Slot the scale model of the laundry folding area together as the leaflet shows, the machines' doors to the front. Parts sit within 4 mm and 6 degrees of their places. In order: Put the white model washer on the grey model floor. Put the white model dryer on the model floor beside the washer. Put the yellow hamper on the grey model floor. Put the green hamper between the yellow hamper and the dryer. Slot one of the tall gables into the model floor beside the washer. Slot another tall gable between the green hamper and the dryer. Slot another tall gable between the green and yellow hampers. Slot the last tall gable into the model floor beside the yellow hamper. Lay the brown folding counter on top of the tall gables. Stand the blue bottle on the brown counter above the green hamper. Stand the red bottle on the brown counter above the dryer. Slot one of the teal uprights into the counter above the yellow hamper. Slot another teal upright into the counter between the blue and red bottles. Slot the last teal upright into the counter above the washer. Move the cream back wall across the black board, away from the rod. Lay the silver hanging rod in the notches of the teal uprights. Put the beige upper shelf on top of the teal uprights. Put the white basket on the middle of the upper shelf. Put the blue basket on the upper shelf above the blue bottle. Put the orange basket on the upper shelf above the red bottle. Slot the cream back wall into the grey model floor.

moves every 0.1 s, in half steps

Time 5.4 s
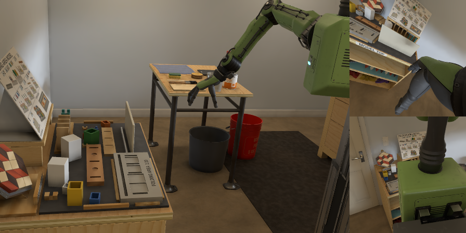C520 R542629665500600500400500505096t515488623i521606624m504606625r487607622e608522674

hold
R500494500
R500486500e500486500
R500478500e500478500
R501480498e500480500
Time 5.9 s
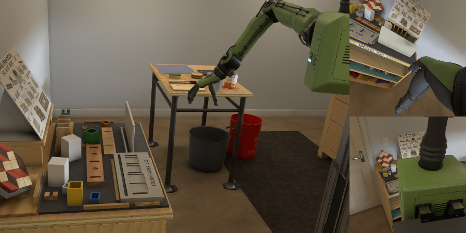C520 R542626665500600500400500505096t515488623i521606624m504606625r487607622e608520674

R501488498
hold
hold
hold
Ri501500500r500495501
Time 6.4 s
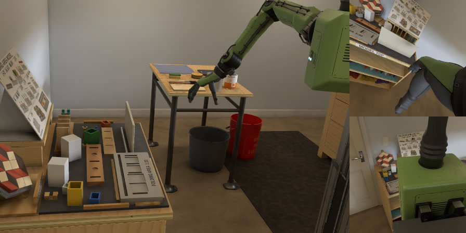C520 R542626665500600500400500505096t515488623i521606624m504606625r487607622e608519674

Rm501500500r500472499
Ri502500500m502500500r501440477
Rm502500500r502443452
R500500500r506470452
Rr502494470
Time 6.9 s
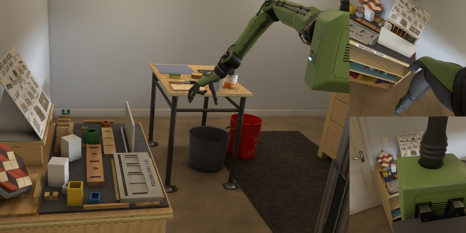C520 R542626665500600500400500505096t515488623i523605624m506606625r490541574e608519674

Rr500499489
Rr500499495
B500500501
B502500507
B504500516
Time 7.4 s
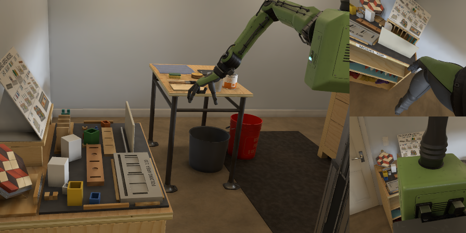C520 R540626664500600500400500504096t515488623i523606624m506606625r490540566e607519674

B507500526
R495500496 B509500536
B511500545
B513501553
R498498499 B516501561
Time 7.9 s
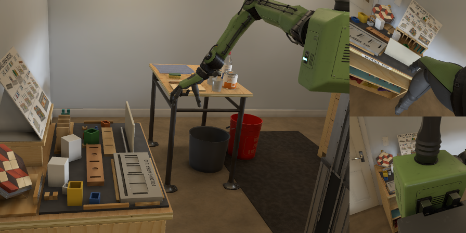C520 R519626646500600500401500489096t515488623i523606624m506606625r490540566e586519668

B517501567
R497500497 B519501573
B520501578
B521502582
B521502585
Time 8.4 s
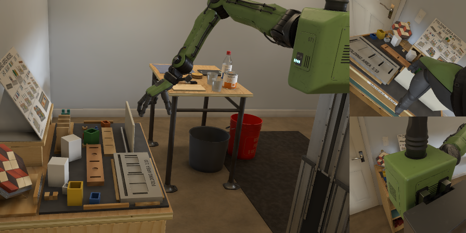C520 R490626612500600500406500466096t515488623i523606624m506606625r490540566e548518647

B522502586
R503498497 B522502586
R501498498 B522502586
B522502584
B521502581
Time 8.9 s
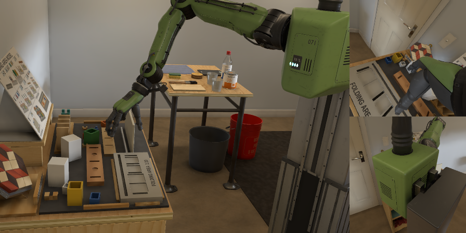C520 R466626555500600500423500437096t515488623i523606624m506606625r490540566e511518611

B520502576
B518502571
B517501565
B515501558
B513501551
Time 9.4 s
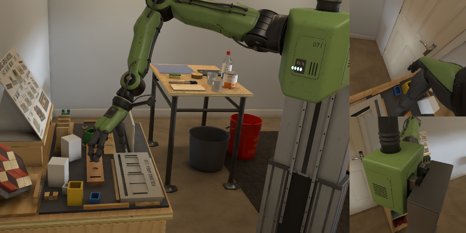C520 R461626512500600500440500420096t515488623i523606624m506606625r490540566e491518576

B511501544
R500500503 B508501534
B506501524
B504501514
R501500506
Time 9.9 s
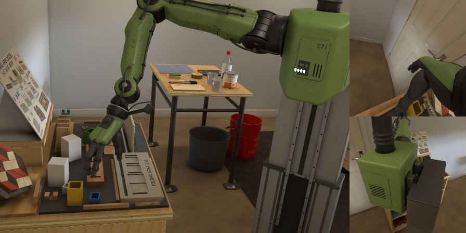C520 R462626495500600500448500415096t515488623i523606624m506606625r490540566e485518558

R500500503
hold
hold
hold
R485502516497506507500t500502501i500497501m500498500
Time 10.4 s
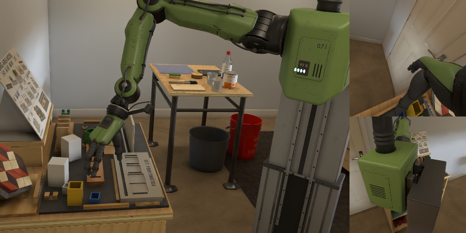C520 R462626495500600500448500415096t515488623i523605624m506606625r490540566e485519558

R467504535495514516500t500510501i500487501m500490500
R453508552493520525500t500511501i500486501m500488500
R447508560493524528500t500512501i501490500m500488500
R447510560496526527500i501500500m500498500
R446508554499528527500t500521500i500492500m500491499r500501498
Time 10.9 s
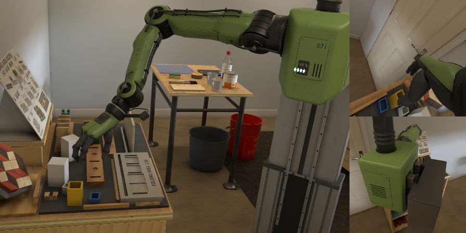C520 R450627507480598497435484425075t515502625i524591626m506593625r490540566e491533578

R447510550502530527500t500504500i500498500m500497500r500501500
R448512548504532524500t501515499i499490500m500490499r500500498
R448512545507532521500t500491499i500503499m500502500r500500501
R447512540509534518500
R447514534512534514500i500506500
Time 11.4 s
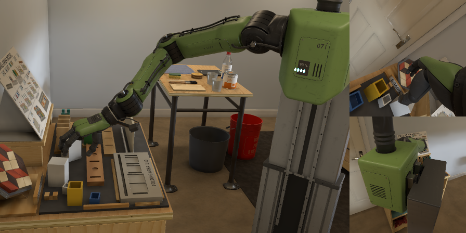C520 R435630520462592509421473445065t515508624i524588625m506589625r490540566e502556588

R446514529512536510500
R446512526513536506500
R447508524516536500500
R449506526518534497500
R453504526518534491500
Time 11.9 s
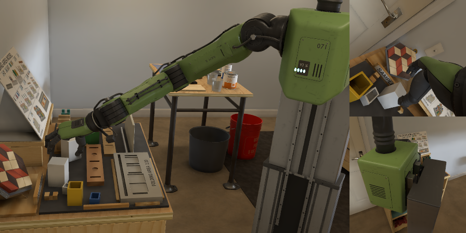C520 R423634528466588532408476468071t515504624i523590626m506590625r490541566e508578576

R457504527516532487500
R463502530515532484500
R468506531513530480500
R476510530510526478500
R487516520507518482500
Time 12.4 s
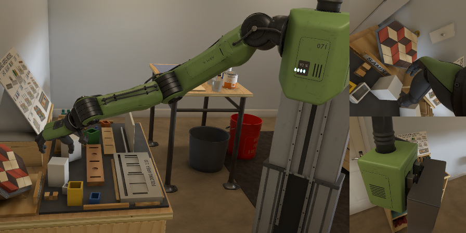C520 R414637536494586550400497494071t515504624i523590626m506590625r490541566e503583556

R494518513502510488500
hold
R502504504
hold
hold
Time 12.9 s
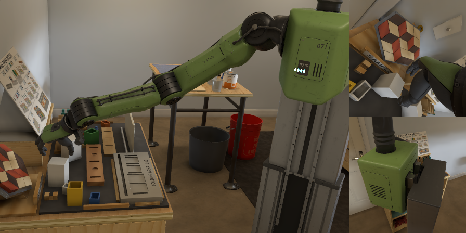C520 R414640537499587550400500497071t515504624i523590626m506590625r490541566e502583552

hold
R500510500e500510500
R500526500e500528500
R500542500e500542500
R498548499e500546500
R498544499e500546500
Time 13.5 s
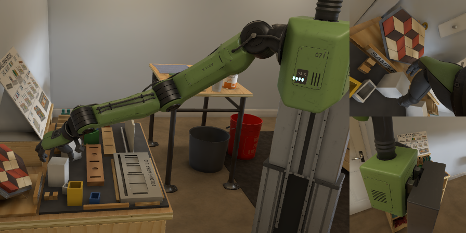C520 R414646537498587550400500497071t515504624i523590626m506590625r490541566e502590552

R501532498e500536500
R501514498
hold
hold
hold
